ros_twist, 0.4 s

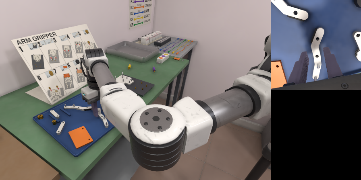R 747 123 31, -1 0 -100, -23 -97 0, 30. Base. Camera 362 499 467, 43 -73 -53, -85 -53 4

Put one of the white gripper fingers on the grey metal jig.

twist: {linear: {x: 0.000, y: -0.002, z: -0.031}, angular: {x: 0.01, y: 0.00, z: 0.00}}
gripper: {position: 0.030}
cmd_vel: {linear: {x: 0.000, y: 0.000}, angular: {z: 0.000}}
